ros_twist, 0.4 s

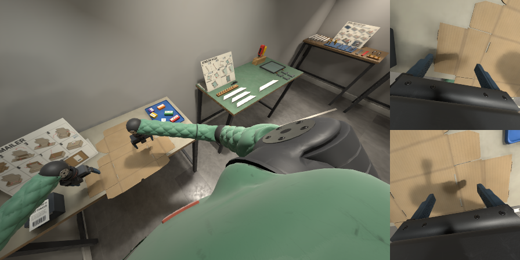R 710 -60 87, 13 -1 -99, -2 -100 0, 100. L 681 293 88, 17 -7 -98, -2 -100 7, 100. Base. Camera 124 -42 845, 49 -38 -79, -60 -80 1

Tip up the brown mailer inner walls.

right_twist: {linear: {x: 0.013, y: 0.029, z: -0.013}, angular: {x: 0.00, y: -0.02, z: 0.00}}
right_gripper: {position: 0.100}
left_twist: {linear: {x: 0.000, y: -0.001, z: 0.001}, angular: {x: 0.00, y: 0.00, z: 0.00}}
left_gripper: {position: 0.100}
cmd_vel: {linear: {x: 0.000, y: 0.000}, angular: {z: 0.000}}
